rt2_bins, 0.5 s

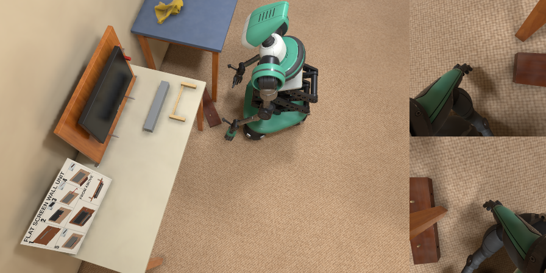R 340 -149 171, 20 71 -67, -3 -68 -73, 96, tips 15 -36 107, 21 130 107, 4 130 108, -12 131 104, -31 125 83. L 310 223 106, -9 -60 -79, -33 -73 59, 96, tips 15 36 106, 21 -130 107, 4 -130 108, -13 -131 105, -31 -125 83. Base. Camera 347 1151 2302, 7 -35 -93, -99 -16 -2

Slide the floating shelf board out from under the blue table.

0 128 128 128 128 128 128 0 128 128 128 128 128 128 128 128 128 128 128 128 128 128 128 128 128 128 128 128 128 0 128 128 128 128 128 128 128 128 128 128 128 128 128 128 128 156 126 81
